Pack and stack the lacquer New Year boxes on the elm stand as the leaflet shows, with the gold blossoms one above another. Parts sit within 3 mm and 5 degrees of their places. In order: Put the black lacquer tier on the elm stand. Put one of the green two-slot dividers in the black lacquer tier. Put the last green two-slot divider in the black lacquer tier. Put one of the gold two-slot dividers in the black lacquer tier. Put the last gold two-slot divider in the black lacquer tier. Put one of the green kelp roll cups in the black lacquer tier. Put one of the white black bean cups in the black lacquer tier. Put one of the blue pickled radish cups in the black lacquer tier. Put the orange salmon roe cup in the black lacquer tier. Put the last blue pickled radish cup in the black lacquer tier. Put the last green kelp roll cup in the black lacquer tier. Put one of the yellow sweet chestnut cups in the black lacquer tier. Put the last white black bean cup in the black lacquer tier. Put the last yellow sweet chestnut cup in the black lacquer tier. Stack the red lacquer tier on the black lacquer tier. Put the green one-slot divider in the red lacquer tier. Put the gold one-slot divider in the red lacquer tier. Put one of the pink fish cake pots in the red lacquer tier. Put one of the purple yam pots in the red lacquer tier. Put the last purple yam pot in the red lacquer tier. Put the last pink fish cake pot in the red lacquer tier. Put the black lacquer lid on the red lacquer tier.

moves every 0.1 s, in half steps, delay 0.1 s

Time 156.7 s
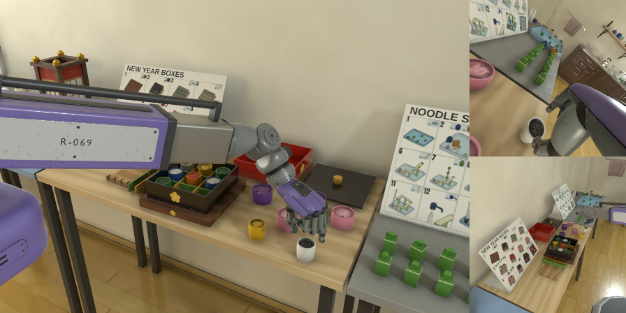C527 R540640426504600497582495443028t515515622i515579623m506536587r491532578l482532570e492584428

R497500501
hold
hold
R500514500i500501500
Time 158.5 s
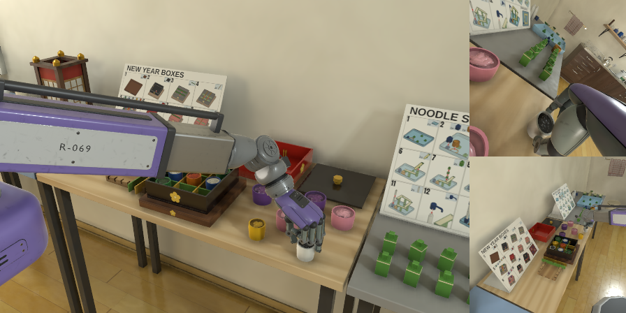C527 R539647427504600497582495443024t515517622i515577623m506536587r491532578l482532570e492590429

Rt500502500i500498500
Rt500503500
Rt500501500i500496500
Rt500505499i500491499m500500498r500499498l501500500
Rt500510498i501487498m501498496r501499496l501499496
R499496497t501507499i501492499m501498496l502499496
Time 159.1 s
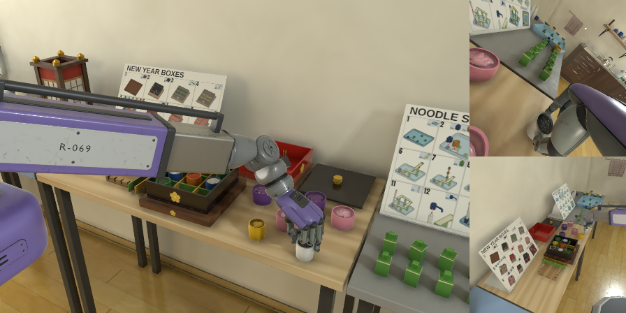C527 R539647427504600497582495443021t515519622i515573623m506536587r491532578l482532570e492590429

R498480499t501505499i501496500m500498496r500499496l502499496
R494462504500502500500t501509498i501494499m500498496r500499496l501499496
R477450516500506500500t500507498m500498496r500499496l501499496
R456448529500512500500t499505499i500495499m500499496r500499496
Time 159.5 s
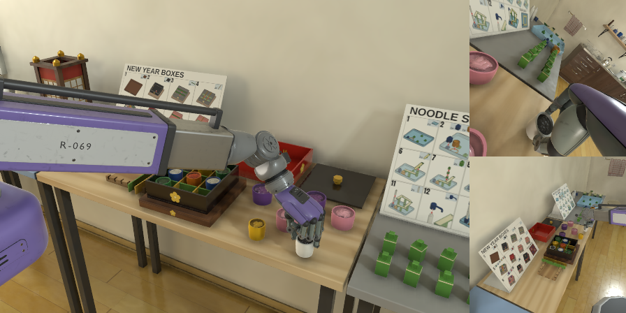C527 R539643427504600497582495442019t516519622i515571623m506534581r492530574l483531564e492586429

R436450546500518500500t499503500i500496500r500499496l500500499
R423456555500522500500t501509499i501492499m500500498
R416464561500524500500t501512498i501488498m500500497r500500496l500501499
R413472562499526502500t501508499i501491499m500499496r500499496l501501498
